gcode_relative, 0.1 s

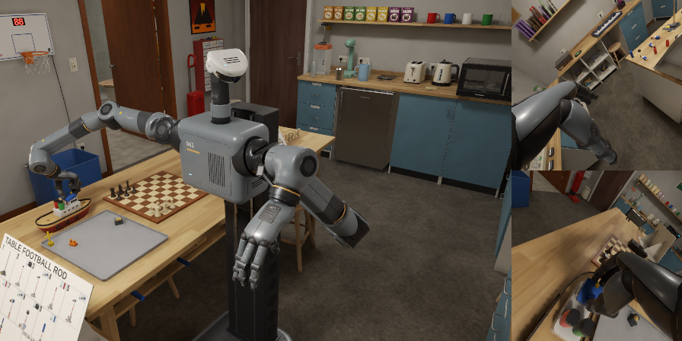R 262 -727 122, 0 -2 -100, -99 -17 1, 34, tips 16 21 124, 26 71 125, 6 71 124, -14 43 56. L 418 440 404, 0 0 -100, -100 0 0, 96, tips 17 13 122, 29 -106 123, 6 -107 125, -18 -107 121. Base. Camera 938 838 914, -72 -56 -42, -62 79 0

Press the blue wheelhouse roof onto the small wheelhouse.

T1 G91 G1 X-0.1 Y0.0 Z-1.7 A0.0 B0.0 C0.0 S18.3
